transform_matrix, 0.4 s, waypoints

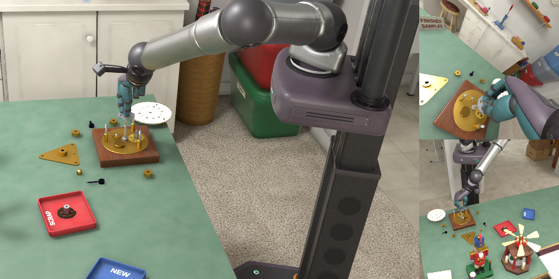R 526 0 133, 0 0 -100, 38 -92 0, 4, tips 16 37 123, 24 55 125, 6 56 125, -10 42 57, -22 41 52. Base. Camera 260 1416 977, 2 -84 -54, -99 -9 11
matrix: 0.924 0.383 0.000 0.526 0.383 -0.924 0.000 0.000 0.000 0.000 -1.000 0.133; gripper: 0.004; thumb: 0.016 0.037 0.123; index: 0.024 0.055 0.125; middle: 0.006 0.056 0.125; ring: -0.010 0.042 0.057; little: -0.022 0.041 0.052
base: 0.000 0.000 0.000

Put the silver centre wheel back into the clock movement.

matrix: 0.925 0.380 -0.002 0.528 0.380 -0.925 0.005 -0.005 0.000 -0.005 -1.000 0.129; gripper: 0.000; thumb: 0.016 0.051 0.118; index: 0.022 0.047 0.122; middle: 0.006 0.049 0.122; ring: -0.011 0.043 0.056; little: -0.021 0.041 0.051
base: -0.001 0.000 0.000
